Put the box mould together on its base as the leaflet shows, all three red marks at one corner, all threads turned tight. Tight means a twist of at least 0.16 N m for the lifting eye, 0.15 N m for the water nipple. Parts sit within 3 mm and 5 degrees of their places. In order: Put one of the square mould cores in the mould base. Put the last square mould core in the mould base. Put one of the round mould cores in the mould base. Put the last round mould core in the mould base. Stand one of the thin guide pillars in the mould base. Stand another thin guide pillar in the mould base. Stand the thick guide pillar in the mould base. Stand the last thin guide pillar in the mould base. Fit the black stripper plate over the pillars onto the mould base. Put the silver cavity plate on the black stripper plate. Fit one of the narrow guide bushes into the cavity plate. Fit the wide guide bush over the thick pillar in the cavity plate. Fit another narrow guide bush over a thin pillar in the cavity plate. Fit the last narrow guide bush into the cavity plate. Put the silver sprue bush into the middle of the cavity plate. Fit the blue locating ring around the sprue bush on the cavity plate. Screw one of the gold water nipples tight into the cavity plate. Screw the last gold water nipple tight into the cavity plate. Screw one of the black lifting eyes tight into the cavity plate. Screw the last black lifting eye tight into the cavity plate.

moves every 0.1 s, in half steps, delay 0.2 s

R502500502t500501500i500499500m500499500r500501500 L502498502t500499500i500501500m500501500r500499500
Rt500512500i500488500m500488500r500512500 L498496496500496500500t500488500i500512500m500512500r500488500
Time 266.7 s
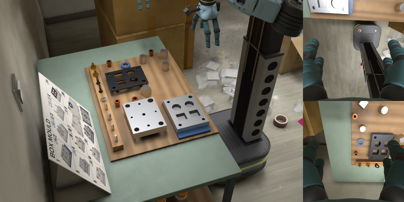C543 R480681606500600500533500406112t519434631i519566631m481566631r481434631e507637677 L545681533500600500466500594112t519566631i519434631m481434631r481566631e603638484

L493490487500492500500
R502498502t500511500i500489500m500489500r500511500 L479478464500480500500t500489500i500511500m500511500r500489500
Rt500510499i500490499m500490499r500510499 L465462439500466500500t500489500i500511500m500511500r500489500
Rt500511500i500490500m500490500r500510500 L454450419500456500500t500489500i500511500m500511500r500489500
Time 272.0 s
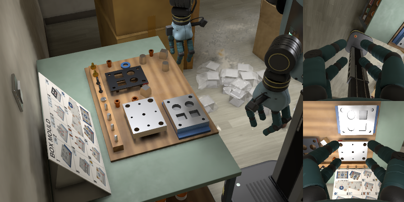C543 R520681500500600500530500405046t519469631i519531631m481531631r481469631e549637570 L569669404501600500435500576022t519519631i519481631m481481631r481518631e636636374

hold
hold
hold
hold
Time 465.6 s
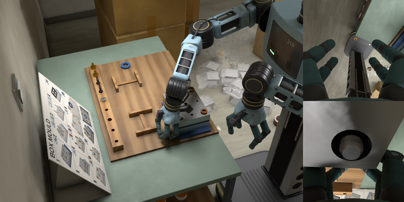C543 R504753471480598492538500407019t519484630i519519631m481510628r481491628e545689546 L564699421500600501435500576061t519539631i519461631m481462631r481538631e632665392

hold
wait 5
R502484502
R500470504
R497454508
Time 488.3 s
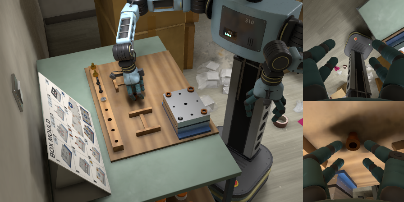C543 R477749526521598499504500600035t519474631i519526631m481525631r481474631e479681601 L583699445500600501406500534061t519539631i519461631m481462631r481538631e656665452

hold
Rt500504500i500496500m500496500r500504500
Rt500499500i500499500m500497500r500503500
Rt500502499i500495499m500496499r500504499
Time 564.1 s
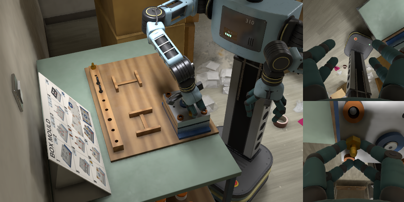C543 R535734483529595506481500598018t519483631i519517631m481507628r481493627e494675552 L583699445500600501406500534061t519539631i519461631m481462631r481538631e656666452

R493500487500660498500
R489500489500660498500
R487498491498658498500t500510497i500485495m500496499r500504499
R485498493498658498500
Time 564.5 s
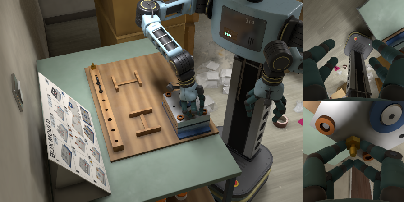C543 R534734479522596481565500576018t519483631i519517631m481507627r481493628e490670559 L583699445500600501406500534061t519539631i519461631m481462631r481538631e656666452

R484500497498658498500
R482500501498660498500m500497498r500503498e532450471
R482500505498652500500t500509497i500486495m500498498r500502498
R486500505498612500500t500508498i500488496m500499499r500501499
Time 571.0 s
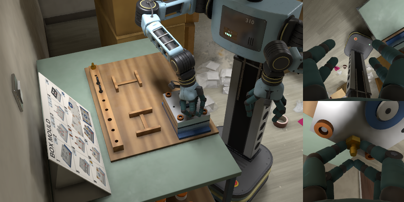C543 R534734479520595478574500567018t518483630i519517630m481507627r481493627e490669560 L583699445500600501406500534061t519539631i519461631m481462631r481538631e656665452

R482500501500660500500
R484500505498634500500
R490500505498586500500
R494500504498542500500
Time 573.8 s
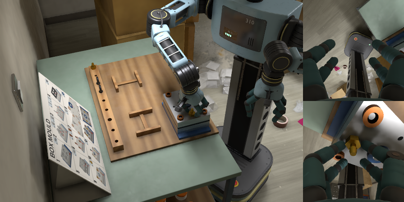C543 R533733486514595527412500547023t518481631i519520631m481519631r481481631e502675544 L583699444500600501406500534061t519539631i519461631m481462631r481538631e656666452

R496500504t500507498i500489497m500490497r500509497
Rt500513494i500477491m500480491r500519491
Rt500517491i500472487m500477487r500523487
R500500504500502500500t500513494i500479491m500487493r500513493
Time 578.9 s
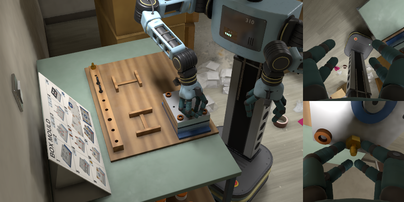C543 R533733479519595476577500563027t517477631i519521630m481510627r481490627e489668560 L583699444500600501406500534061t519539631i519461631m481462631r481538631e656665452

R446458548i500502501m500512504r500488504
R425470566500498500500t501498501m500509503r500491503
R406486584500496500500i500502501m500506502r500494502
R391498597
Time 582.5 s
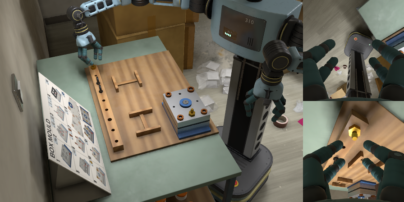C543 R424736572523595480567500574033t519475632i519524631m481525631r481476631e481677616 L582699445500600501406500534061t519539631i519461631m481462631r481538631e656666452

R506512502
R508526501
R508540503
R506544502
R504540502
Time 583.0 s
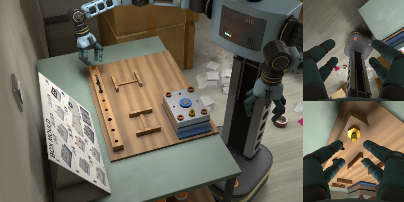C543 R425739572523595480567500574033t519475632i519524631m481525631r481476631e481678616 L582699445500600501406500534061t519539631i519461631m481462631r481538631e656666452

R504530500498500500500
R502518502
R502508502
hold
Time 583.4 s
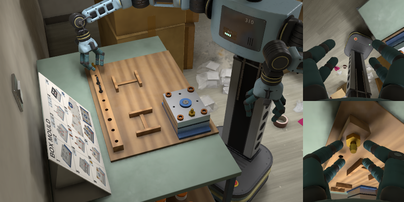C543 R425745572523595479567500574033t519475632i519524631m481525631r481476631e481679616 L582699445500600501406500534061t519539631i519461631m481462631r481538631e656666452

Rt500506500i500495500m500495500r500505500
hold
Rt500506499i500495500m500495500r500505500
Rt500507499i500499500m500495500r500505500
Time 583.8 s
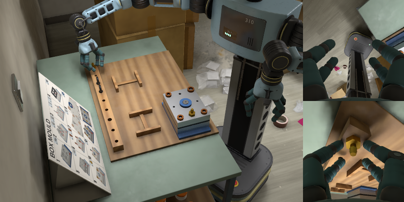C543 R425745572523595479567500574029t519477632i519522631m481522631r481479631e481680616 L582699445500600501406500534061t519539631i519461631m481462631r481538631e656666452

Rt500504499i500498499m500498500r500502500
Rt500506498i500492497m500494498r500506498
Rt500510496i500485495m500489496r500511496
Rt500513495i500481493m500486494r500514494
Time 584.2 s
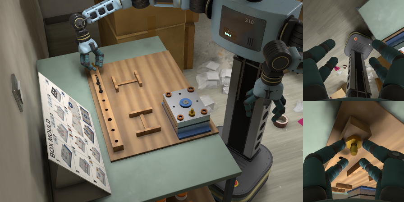C543 R425745572523595479567500574027t519479632i519523631m481518631r481483631e481679616 L582699445500600501406500534061t519539631i519461631m481462631r481538631e656666452

Rt500511496
Rt500508498i500485495m500495498r500505498
Rt500504499i500493498m500503502r500497502
Rt500503500i500495499m500505503r500495503
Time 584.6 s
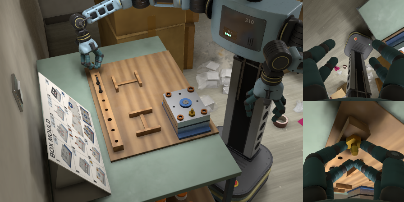C543 R425745572523595479567500574018t519484630i519518630m481507626r481494626e481680616 L582699445500600501406500534061t519539631i519461631m481462631r481538631e656666452

hold
Rt500504499m500503501r500497501
hold
hold
R504486500
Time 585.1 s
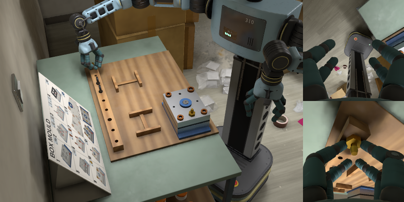C543 R425745572523595479567500574019t519483630i519519630m481512629r481489629e481680616 L582699445500600501406500534061t519539631i519461631m481462631r481538631e656666452

R506470500
R514452495500496500500e501480510
R527442486500492500500
R552446472500486500500
R573454458500478500500
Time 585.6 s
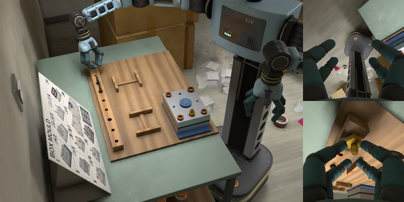C543 R426741572523595479566500575020t519483630i519519631m481512629r481489629e482677618 L582699445500600501406500534061t519539631i519461631m481462631r481538631e656665452

R598466444500472500500t500505498i500492497m500498499r500502499
R613474435500466498500t500506498i500490497m500497499r500503499
R625482428500464498500t500507498i500488497m500495498r500505498
R629484426500462498500t500508497i500487496m500494498r500505498
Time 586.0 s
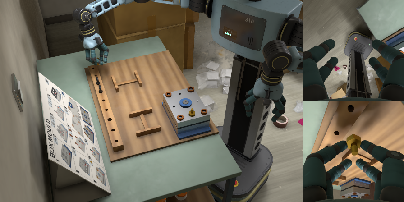C543 R437734565525595483557500582019t519483630i519519631m481511629r481489629e484676623 L582699445500600501406500534061t519539631i519461631m481462631r481538631e656665452

R631484426500462498500t500509497i500486495m500494498r500506498
R633484426500460498500t500510497i500485495m500495498r500505498
R633484426498460498500e490488471 Le498500500
R631486426498462498500
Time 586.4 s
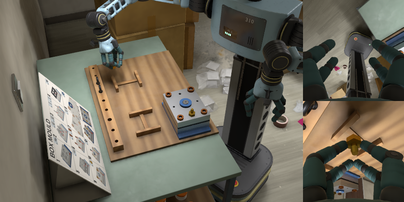C543 R458732553528595489539500592018t519484630i519518631m481507627r481493627e484675623 L582699445500600501406500534061t519539631i519461631m481462631r481538631e656665452

R631486426500462498500i500485494
R631486426500462498500
R631486426500462496500
R629486426500462496500t500508497i500486495m500498499r500502499
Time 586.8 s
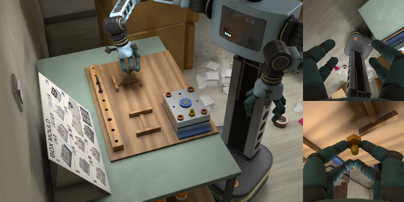C543 R478729541529595495519500598018t519484630i519519631m481507627r481494627e482673617 L583699445500600501406500534061t519539631i519461631m481462631r481538631e656665452

R629486426500460498500e485482405
R629484426498460498500e490480394
R629486426498462498500
R625490428498464498500
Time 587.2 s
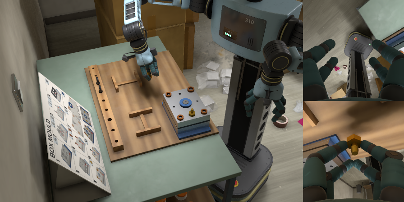C543 R499727529530595502497499600018t519484630i519518631m481507627r481493627e479671603 L582699445500600501406500534061t519539631i519461631m481462631r481538631e656665452

R611500437500468498500
R594512449500472498500
R569520463498480498500
R546522476498486498500
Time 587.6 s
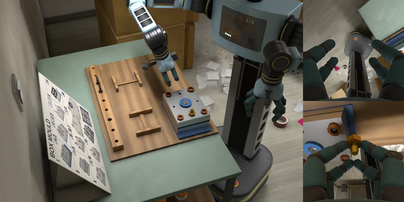C543 R517726518530595508477499597018t519484630i519518631m481507627r481493627e480669585 L583699445500600501406500534061t519539631i519461631m481462631r481538631e656665452

R525516488
hold
R504502500t500506498i500491497m500502500r500499500
Rt500503499i500495499m500505502r500495502
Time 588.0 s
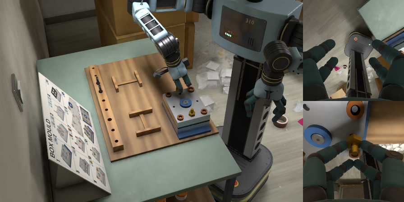C543 R525729514530595510470499595018t519484630i519518631m481507627r481493627e481670579 L583699445500600501406500534061t519539631i519461631m481462631r481538631e656665452

hold
Ri500494498
Ri500493498
hold
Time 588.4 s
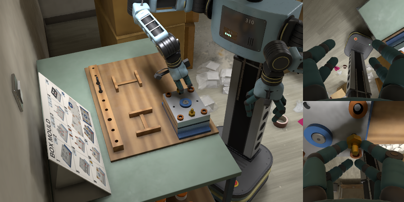C543 R525730513530595510469500595020t519484630i519520631m481511629r481490629e481670579 L583699445500600501406500534061t519539631i519461631m481462631r481538631e656665452

R498500504
hold
hold
hold
hold
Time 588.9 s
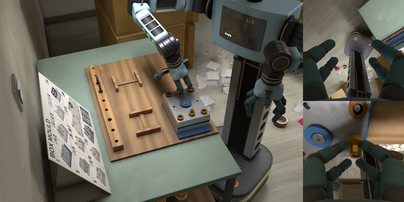C543 R525730514530595510470500595019t519484630i519519631m481512629r481489629e481670580 L583699445500600501406500534061t519539631i519461631m481462631r481538631e656665452

R502502500504504504500
R504506500506506506500
R506510500509506507500
R504512500
R504510502
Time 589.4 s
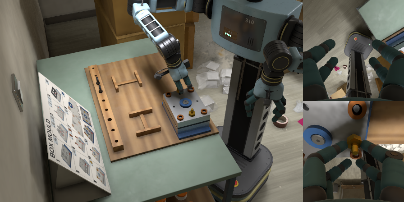C543 R525730513528595511471497596019t519484630i519519631m481512629r481489629e481670578 L583699445500600501406500534061t519539631i519461631m481462631r481538631e656665452

R502508502
R500506502500502500500
hold
R500502502
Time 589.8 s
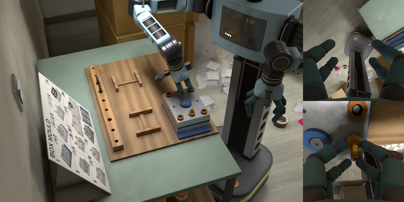C543 R526732513527595513473495596019t519484630i519519631m481512629r481489629e482671576 L583699445500600501406500534061t519539631i519461631m481462631r481538631e656665452

Rt500504499i500492498m500499500r500501500
Rt500505498i500491497m500498499r500503499
Rt500506498i500489496m500496498r500504498
R500500500500512500500t500508497i500486495m500494497r500506497
R500500498500532500500t500509497i500485495m500493497r500506497
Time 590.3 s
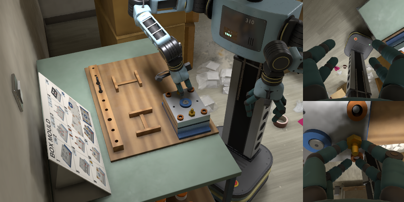C543 R525733513527595513473495596019t519484630i519519631m481510628r481491628e482671576 L583699445500600501406500534061t519539631i519461631m481462631r481538631e656665452

R500500494500564500500i500484495r500505498e494492525
R499500490500596500500i500484494
R495500486500620500500
R493500487500632500500
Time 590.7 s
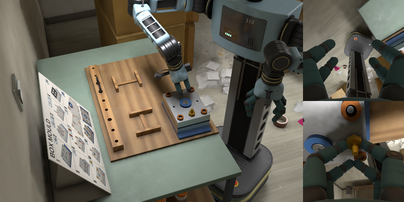C543 R526733512529596505502494600018t518485630i519519631m481507627r481494627e481670580 L583699445500600501406500534061t519539631i519461631m481462631r481538631e656665452

R489500489498638500500
R487500491498640500500e497476540
R483500493498640498500
R484500495500640498500
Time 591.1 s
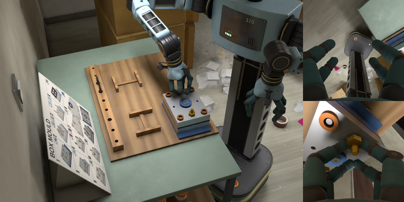C543 R524733509524596483570495572018t518485630i519519631m481507627r481494627e480667587 L583699445500600501406500534061t519539631i519461631m481462631r481538631e656665452

R482500499500638498500
R482500503500638498500
R484500505498620500500e507478481
R488500505498588500500
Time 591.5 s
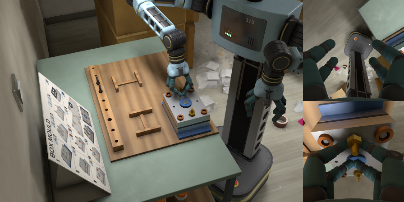C543 R521733508506596471600495503018t518485630i519519631m481507627r481494627e480664589 L583699445500600501406500534061t519539631i519461631m481462631r481538631e656665452

R494500504500558500500
R496500504500538500500
R496500504500530500500t500507497i500487495m500499499r500501499
R496500504500528500500t500504499i500492498m500504502r500496502
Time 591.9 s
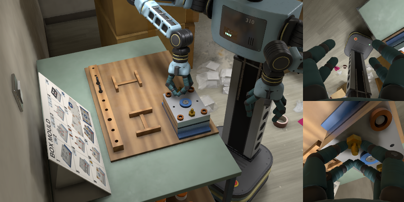C543 R519733509493596471592495462018t518484630i519519631m481507627r481494627e481661586 L583699445500600501406500534061t519539631i519461631m481462631r481538631e656665452

R496500504500528500500t500503499i500494498m500505502r500495502
R500500504500526500500e495530490
R502500502500524500500i500492498m500502501r500498501e489578491
R506500502498524500500i500493498m500501500r500499500e487650493 Le500500500
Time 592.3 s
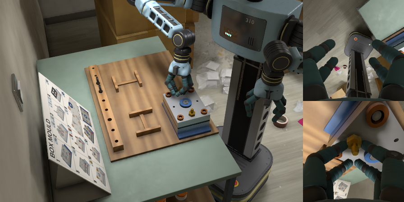C543 R518733509489596473585495448019t518484630i519519631m481510629r481490629e481662584 L583699445500600501406500534061t519539631i519461631m481462631r481538631e656665452

R498500504498524500500t500506498i500492498m500498499r500502499e498672498
R494502506498520500500t500509497i500492497m500496498r500504498
R494502506t500511496i499491497m500495498r500505498
Ri499488496m500495498r500505498
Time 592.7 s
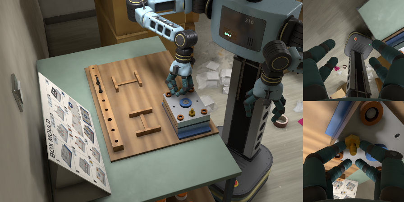C543 R518733509486596474578494438019t518483630i519518631m481510628r481491628e480684584 L582699445500600501406500534061t519539631i519461631m481462631r481538631e656665452

Rt500510497i499485495m500495498r500505498
R500500502500500500500t501506498i499490497m500501500r500499500
Rt500504499i499494498m500503501r500497501
R500500502500496500500t500501499i500498499m500501500r500499500
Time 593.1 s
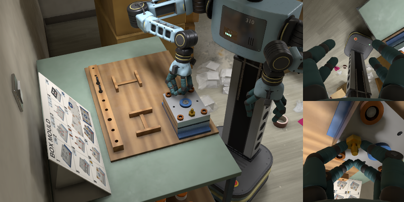C543 R518733509485595474576495436018t518484630i519519631m481507627r481493627e480687584 L583699445500600501406500534061t519539631i519461631m481462631r481538631e656665452

R500500500500490500500t500499500i500501500
R504500498500468500500t500497500i500503500m500502500r500498500
R508498495500442500500t500495500i500504500m500504500r500496500
R511498493500408500500i500504500
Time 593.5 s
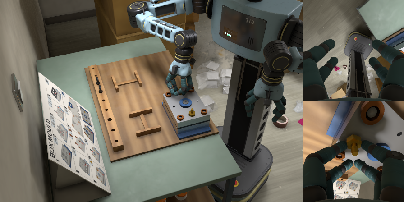C543 R518733509487596474580495440022t518482630i519520631m481509627r481492627e480687585 L583699445500600501406500534061t519539631i519461631m481462631r481538631e656665452

R516498495500382500500i500501500
R520500494500364500500m500507502r500492502
R520498498498356498500t500499501i500499500m500509503r500491503
R520498500498354498500t500499501i500501500m500509503r500490503
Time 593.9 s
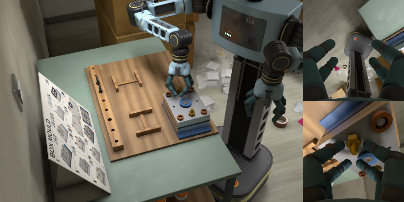C543 R521733508503596472600495494029t518478630i519523631m481513628r481487628e480687589 L583699445500600501406500534061t519539631i519461631m481462631r481538631e656665452

R521498506498352498500t500499501i500501500m500507502
R519500511498352500500r500496501
R517498515498352498500
R513498517498352498500
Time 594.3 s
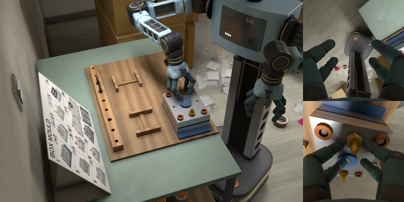C543 R524733508524596483572494569030t518477631i519524631m481522631r481478631e480687587 L583699445500600501406500534061t519539631i519461631m481462631r481538631e656665452

R510498519498352498500m500501500r500499500
R506500522498352500500
R502500522500352500500
R498498522500352500500
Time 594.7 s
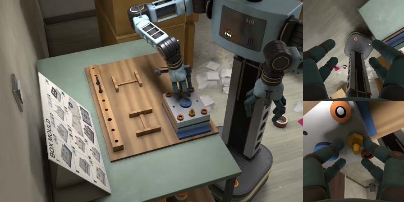C543 R526733511529595506498495600031t518477631i519524631m481523631r481477631e481688579 L583699445500600501406500534061t519539631i519461631m481462631r481538631e656665452

R496498520500352500500e516470445
R491498519500354500500e514444449
R487498517500354500500e511430459
R483498513500354500500i500499500e511432465 Le498500500
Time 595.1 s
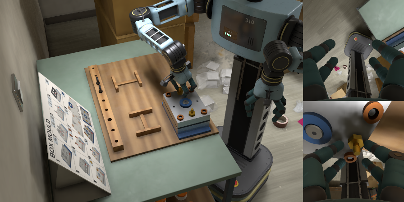C543 R525733515516595525425495566032t518477631i519525631m481523631r481477631e484684570 L583699445500600501406500534061t519539631i519461631m481462631r481538631e656665452

R481498510500352500500e514434471
R480498506500352500500e511446481
R480498502500352500500e506460494 Le494506496
R482498499500352500500e498474506
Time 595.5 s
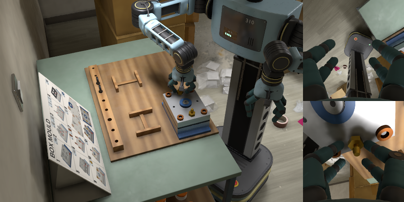C543 R522733516492595529401495490031t518477631i519524631m481523631r481477631e486674566 L583699445500600501406500534061t519539631i519461631m481462631r481538631e656665452

R482500495500354500500t500502500i500497500m500498500r500502500e495480514
R483500491500354500500t500504499i500495499m500496499r500504499
R487500489500358500500t500504500i500496500m500497500r500503500
R491500491500384500500t500505500i500495500m500496500r500504500
